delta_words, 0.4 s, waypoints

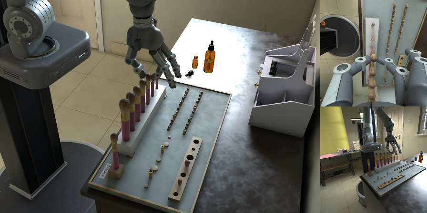R -17 678 981, 8 100 -2, 94 -9 -33, 16, tips 0 -19 174, 30 94 176, 0 19 178, -30 95 176. Base. Camera 865, 2 64 77, 100 -3 0

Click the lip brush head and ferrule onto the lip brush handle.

R up 2 near 2 open 8t500497500i500514493m500504500r500515492
